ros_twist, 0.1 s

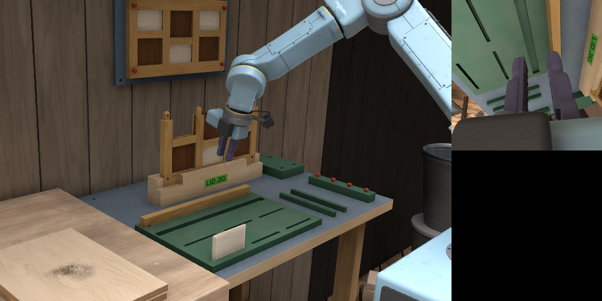R 626 137 159, 24 1 -97, 97 1 24, 18. Base. Camera -202 987 511, 67 -68 -28, -70 -71 5

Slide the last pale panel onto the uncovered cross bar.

twist: {linear: {x: -0.161, y: 0.135, z: -0.080}, angular: {x: -0.03, y: 0.13, z: -0.01}}
gripper: {position: 0.021}
cmd_vel: {linear: {x: 0.000, y: 0.000}, angular: {z: 0.00}}
